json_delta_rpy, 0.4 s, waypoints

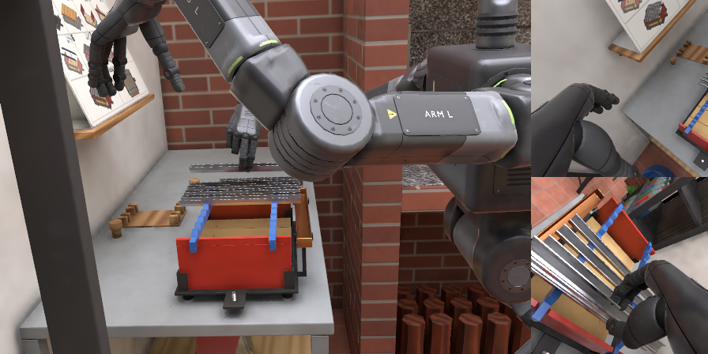R 459 -260 1016, 21 -5 -98, 0 100 -5, 16, tips 14 29 124, 23 60 125, 7 60 125, -10 42 56, -22 42 51. L 561 156 1268, -11 -16 -98, -90 43 3, 96, tips 15 12 123, 21 -106 124, 4 -106 125, -13 -107 122, -28 -104 102. Base. Camera 351 899 1364, 5 -95 -31, -100 -4 -5

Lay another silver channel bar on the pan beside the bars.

{"right": {"position": {"x": 3.6, "y": 114.1, "z": -0.9}, "rotation": {"roll": 0.0, "pitch": 0.7, "yaw": 0.0}, "grip": 0.01, "thumb": {"thumb_x": 3.0, "thumb_y": 30.0, "thumb_z": -12.0}, "index": {"index_x": -2.2, "index_y": -15.4, "index_z": -5.9}, "middle": {"middle_x": -1.1, "middle_y": -14.2, "middle_z": -6.9}, "ring": {"ring_x": 0.0, "ring_y": 1.0, "ring_z": 0.0}, "little": {"little_x": 0.7, "little_y": -0.8, "little_z": 0.7}}, "left": {"position": {"x": -0.3, "y": 0.2, "z": 0.0}, "rotation": {"roll": 0.0, "pitch": -0.3, "yaw": 0.1}}, "base": {"forward": 0.1, "left": 0.0, "turn_left": 0.0}}
